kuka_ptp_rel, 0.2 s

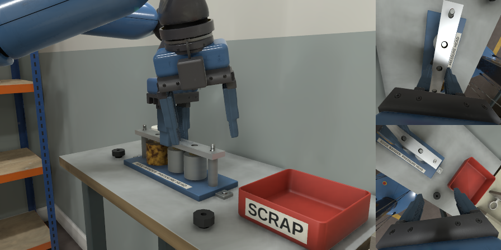R joints 33 -11 122 10 -99 110, 373 -362 136, 26 3 -96, 62 -77 14, 74. L joints -47 39 44 0 -83 131, 467 -202 80, 0 0 -100, -99 12 0, 32. Torso joints 791. Base. Camera 30 -657 239, 71 67 -21, 69 -73 -1

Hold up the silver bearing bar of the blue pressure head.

L: PTP_REL {A1 0.03, A2 -0.86, A3 4.51, A4 -0.01, A5 -3.65, A6 -0.02}
L: GRIP(0.0)
